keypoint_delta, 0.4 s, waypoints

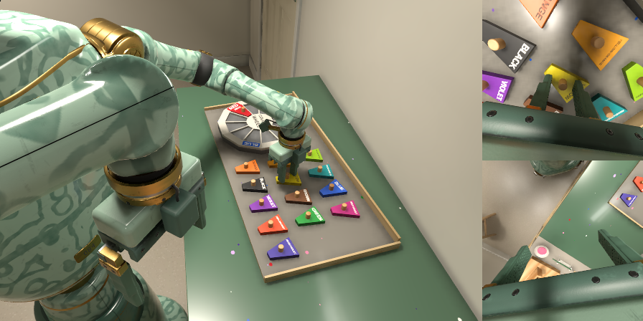R -92 371 247, 0 100 0, 51 0 86, 110. L 121 714 730, 0 100 1, 79 -1 61, 34. Base. Camera 749, -1 67 74, 100 1 0

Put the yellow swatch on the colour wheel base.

R501500501498500500498500500 L499500500476501481526500519 B500500500
